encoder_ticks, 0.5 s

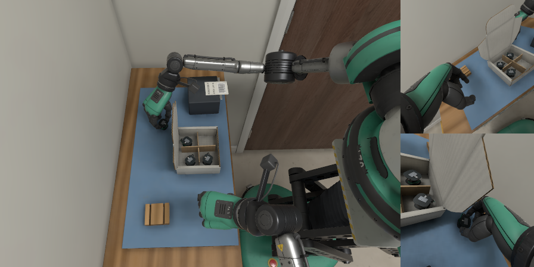R joints 43 30 -23 66 66 -73 -45, 590 -238 31, -5 6 -100, 65 76 2, 12, tips 15 27 124, 16 64 125, 6 44 71, -10 40 63, -21 39 57. L joints 79 58 -84 136 47 -69 83, 401 64 159, -2 -25 -97, -100 9 0, 21, tips 15 -22 124, 15 -72 125, 6 -44 74, -10 -40 66, -22 -39 60. Torso joints 312. Base. Camera 437 240 799, 2 -50 -87, -100 -6 1
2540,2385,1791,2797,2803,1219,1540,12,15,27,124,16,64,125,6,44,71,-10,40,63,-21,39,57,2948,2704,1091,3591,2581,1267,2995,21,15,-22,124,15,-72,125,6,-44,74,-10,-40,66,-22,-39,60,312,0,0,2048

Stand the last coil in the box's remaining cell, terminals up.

2542,2397,1796,2825,2806,1199,1560,0,15,33,123,16,59,124,6,44,66,-10,41,60,-21,40,54,2948,2704,1091,3592,2581,1267,2995,21,15,-22,124,14,-71,126,6,-44,74,-10,-40,66,-21,-39,59,312,0,0,2048
